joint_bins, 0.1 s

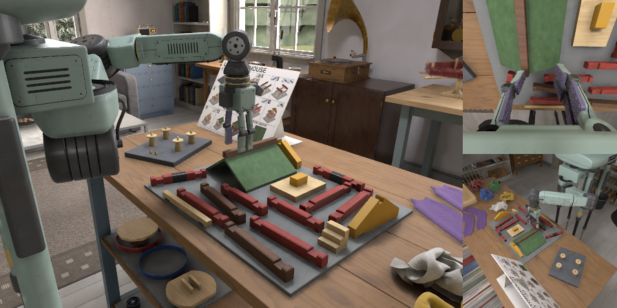R joints -73 107 77 116 70 94 -47, 635 83 936, 0 1 -100, 3 -100 -1, 54. Torso joints 619. Base. Camera 65 -613 1253, 58 73 -37, 78 -62 0

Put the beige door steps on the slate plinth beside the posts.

138 131 130 130 126 125 114 116 128 128 128 128
